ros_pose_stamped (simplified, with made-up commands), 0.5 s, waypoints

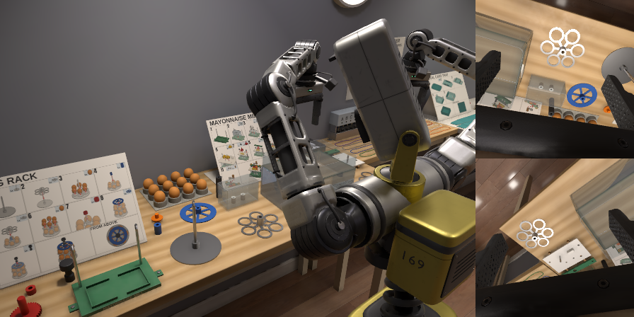R 298 -410 1293, 10 0 -99, 47 88 4, 110. L 398 -64 1272, 0 0 -100, 0 100 0, 110. Base. Camera -317 683 1617, 74 -53 -41, -58 -81 0
right_pose: {position: {x: 0.2976, y: -0.4104, z: 1.2931}, orientation: {x: 0.246, y: 0.968, z: 0.010, w: 0.049}}
right_gripper: {position: 0.1100}
left_pose: {position: {x: 0.3980, y: -0.0639, z: 1.2716}, orientation: {x: -0.001, y: -1.000, z: 0.000, w: 0.000}}
left_gripper: {position: 0.1100}
base: {forward: 0.0000, left: 0.0000, turn_left: 0.000}

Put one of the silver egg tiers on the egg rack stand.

right_pose: {position: {x: 0.2865, y: -0.4860, z: 1.2705}, orientation: {x: 0.562, y: 0.820, z: 0.051, w: 0.092}}
left_pose: {position: {x: 0.3980, y: -0.0639, z: 1.2716}, orientation: {x: -0.001, y: -1.000, z: -0.001, w: 0.000}}
